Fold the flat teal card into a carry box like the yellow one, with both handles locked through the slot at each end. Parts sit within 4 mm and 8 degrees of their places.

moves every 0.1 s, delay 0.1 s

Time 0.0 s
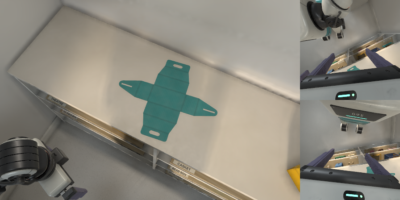C567 R510680225500600500432500573128e538628157 L443674267500600500432500573128e376635248

hold
B505500504
B517500516
B533501530
L501501502 B546502541
R501501502 B553502546
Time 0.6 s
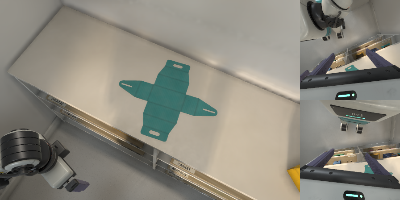C567 R514680238500600500426500567128e548628173 L444673275500600500426500567128e379635250

B552502547
B546502541
B533501530
B517500516
hold
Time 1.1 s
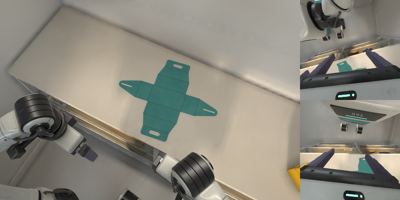C567 R520680262500600499418500557128e562628201 L446674289500600500418500557128e384635256

hold
hold
hold
hold
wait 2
R500501502
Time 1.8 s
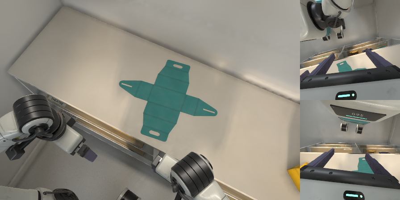C567 R520680261500600500418500557128e562628201 L445674288500600500418500557128e384635255

R499504505500501501500
R498509509501502503500e507506507
R497513513502504504500e512510511
R497516517502505506500e514514514
R495519520502506507500e515517516
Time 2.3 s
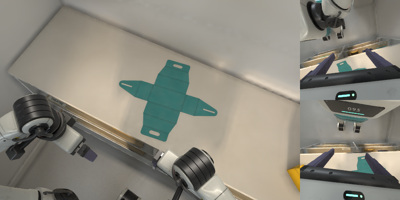C567 R519685267494600502421494561128e566632205 L445674288500600500418500557128e384635255

R493523523502507509500e517521519
R490526525503508511500e520525520
R488528527503509512500e521529521
R486528528502511513500e521533521
R484528528502512515500e521538520
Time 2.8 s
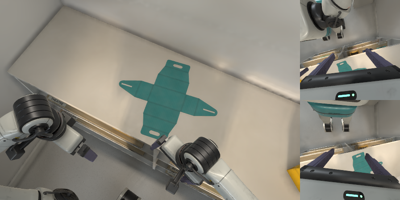C567 R513699281475596509436476573128e576647216 L445674288500600500418500557128e384635255

R482528528502513517500e521542518
R481527527501513519500e520545516
R480525526501514519500e519548514
R481523525500515520500e517551511
R482520524499516521500e514550507
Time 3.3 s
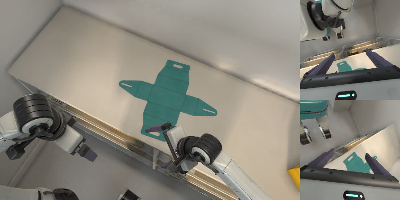C567 R504712294450584520464459584128e585666224 L445673288500600500418500557128e384635255

R484517523498516521500e511549504
R486514521498515521500e509549501
R489512519498515520500e508549498
R492510517497514519500e505547495
R494508515497513519500e503543493
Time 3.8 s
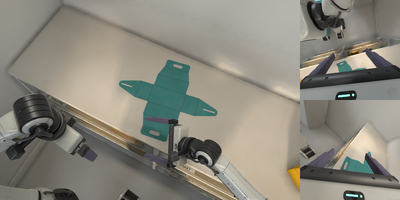C567 R496721307428559537511457590128e591699225 L445673288500600500418500557128e384635255

R496507513497512517500e502537492
R499506511497511515500e500533492
R500504509497509513500e499526493
R501504507498507511500e499522493
R502503506499506508500e499517494
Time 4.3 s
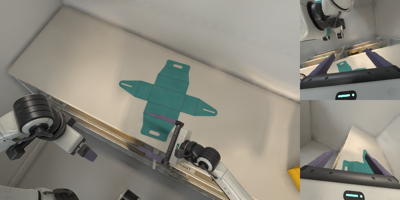C567 R496724313423540549539469587128e591715221 L445674288500600500418500557128e384635255

R502502504499504506500e499513495
R501502502499502504500e499508497
R500501501
R500500500500501500500
hold
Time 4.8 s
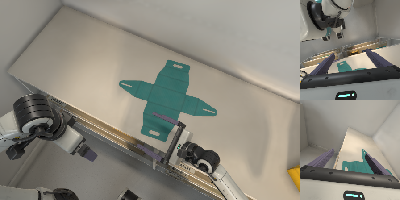C567 R496725314422536552544472585128e591719219 L445674288500600500418500557128e384635255

hold
R499500500
hold
hold
L499499502500499499500
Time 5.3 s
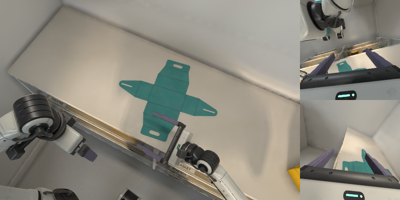C567 R496725314423536552545472585128e591719219 L445674288500600500418500557128e384635255

L498499504500496496500
R500500500 L496498508499494493500
L495497511498492491500
L493496515498489489500
L491496518497486486500
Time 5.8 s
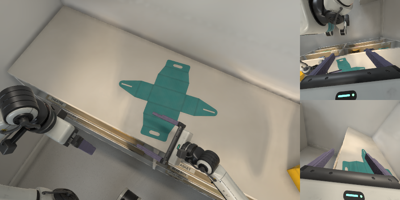C567 R496725314423536552544472585128e591719219 L444672292512599498413511548128e380639257

L489497522495485484500e481522504
L487499526494483483500
L486501529492482482500
L486505532490481481500
L486509535488481481500
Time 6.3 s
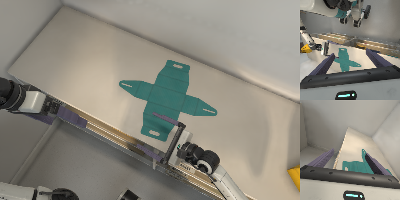C567 R496725314423536552545472585128e591719219 L437672306544590495412544516128e370652260

L488513537486481481500e485539519
L492518540483482481500e489541523
L497523541481483483500e494541526
L503528542479485485500e499541528
L510532542478486487500e505537533
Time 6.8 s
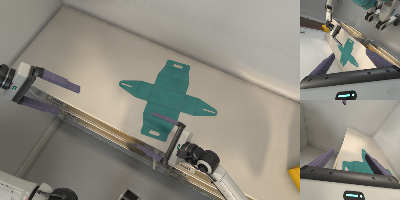C567 R496725314423536552545472585128e591719219 L434683330577563489438569464128e363678275

L518535541477488489500e510534534
L527537538477490492500e514531535
L535538535477492496500
L541536531478493499500e525522536
Re500500500 L545535527479494502500e528515534
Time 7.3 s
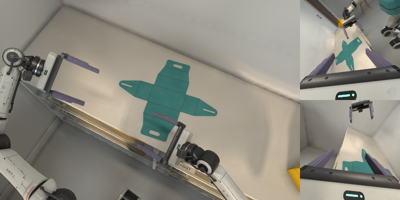C567 R496725314423536552545472585128e591719219 L448701348586547480454554429128e370692291

L547533524481495504500e530508533
L551530521483496507500e534503532
L549527517485496509500e534498529
L544523514488495510500e532496524
L540519512491496511500e531493520
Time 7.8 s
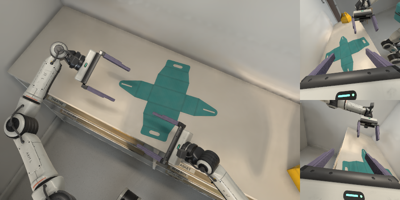C567 R496725314423536552545472585128e591719219 L476719359581550470457519412128e393696311

Re500499500 L536516510494496511500e530489517
L532513509496495511500e527488514
L526511510497495511500e525487510
L521507509499496510500e523485508
L517504508500496509500e519488506
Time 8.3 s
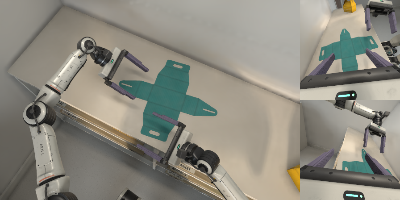C567 R496725314423536552545472585128e591719219 L493725364572564472461503408128e408690318

L514503507500496507500e515491504
L510502506501497505500e511490502
L507501504501498504500
L504500503
L501500501500499501500
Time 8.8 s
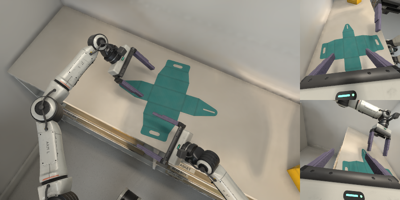C567 R496725314423536552545472585128e591719219 L498726367567570476466500406128e415685319

hold
hold
hold
L499515500
L498529499
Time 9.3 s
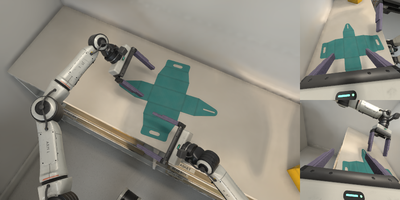C567 R496725314423536552544472585128e591719219 L498727367567571476466500406128e414685319

L498535499
L499531499
L499526500
L499522500
L500518500
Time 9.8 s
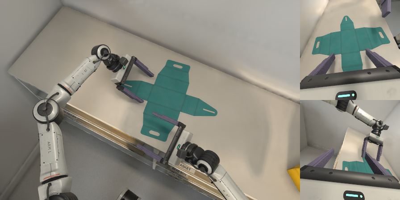C567 R496725314423536552544472585128e591719219 L497743367567571476466500406128e413692319

L500514500
L500507500
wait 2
L500504500500500501460
L500504500500500501460
L500504500500500501460
hold
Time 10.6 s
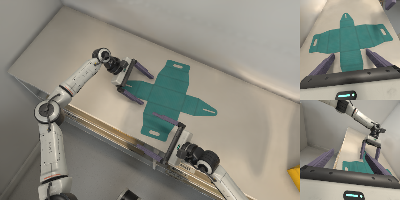C567 R496725314423536552544472585128e591719219 L497748367567570476466500406128e413695319

hold
L500504499500500501478
hold
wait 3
L497502495500501501500
L493499486500502501500
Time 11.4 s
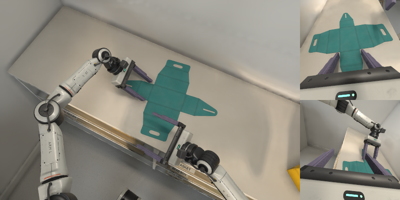C567 R496725314423536552544472585128e591719219 L497748367567570476466500406089e412694319

L488498476500504500500
L485498468500505500500e471494488
L483498465500506500500
L483499463499506500500
L484500466499505500500
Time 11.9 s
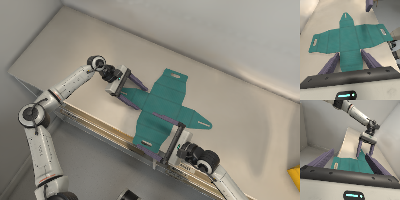C567 R496725314423536552544472585128e591719219 L489747352564571472459501409089e396693313

L487501472500505500500
L491501481
L496501491499502500500
hold
hold
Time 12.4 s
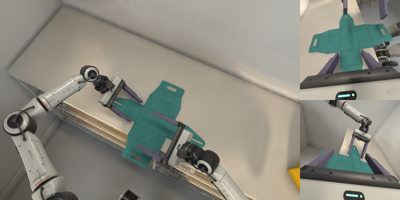C567 R496725314423536552544472585128e591719219 L484747341563571467454500411089e390693309

R500500500500500500490 L500500501500500500539
hold
L500501500
hold
hold
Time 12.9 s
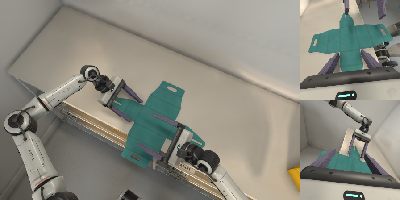C567 R496725314423536552544472585118e591719219 L484747341563571467454500411108e390694309

hold
hold
hold
R500501500 L500498501
R500506500 L504487504497496499500
R500511500 L508477507493493498500
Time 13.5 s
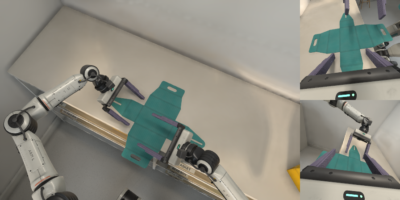C567 R496726314423536552544472585118e591719219 L485745342564570467456499410128e390693309

R500513500 L511477509491490498500
R500513500 L513483511490489497500
R499513500 L514487512489488497500
R499513501 L514489513488488497500
R500512501 L514490513489488497500
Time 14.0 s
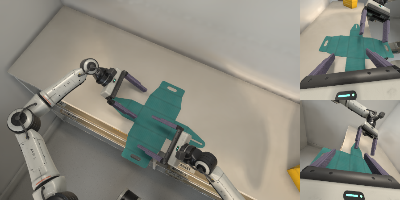C567 R496733314423536552545472585118e590723218 L492736348573560469475481405128e394693312

R500512500 L514491512489488497500
R500511500 L514492512489488497500
R500511500 L514493513489488496500e504499502
R500510500 L514494514489487496500
R500509500 L513495513489487497500
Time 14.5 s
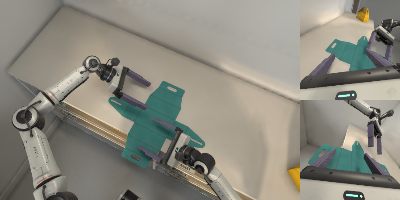C567 R496739314423536552544472585118e589726217 L500732355583550475495462408128e397693313

R500509500 L513496513489488497500
R500508500 L513496513489488497500
R500507500 L513497514489488497500
R500507500 L513497513489488497500
R500507500 L513498514489488497500
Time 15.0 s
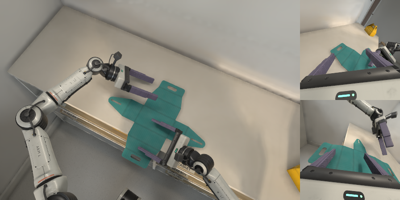C567 R496743314423536552544472585118e588729216 L507730362590541485513443419128e399694314

R500506500 L511498513490489497500
L507499508494493498500
R500502500
hold
hold
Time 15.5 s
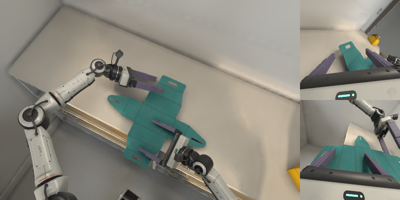C567 R496745314422536552545473585118e588730216 L510729365592537491519434427128e400695315

L512505495
R501501501499500500500 L523509489
R502502503493500503500 L527508487
R503503506486500506500 L522504489
R504504510484500507500 L513501493
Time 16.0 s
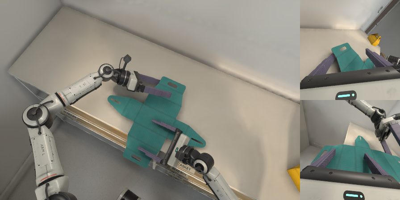C567 R496745315421537549545481587118e587730217 L519732361592538491519435427128e402696316

R505504511486500507500 L504500498
R507503514491500504500
R508503516
R505504511499501500500
R503506505
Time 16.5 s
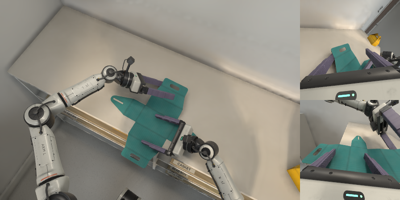C567 R500746322418537543546500589118e582729223 L521732359592538491519435427128e404696316

R501506502
hold
hold
hold
L500485490504506503500e501487499
L500471480508511505500e501478500
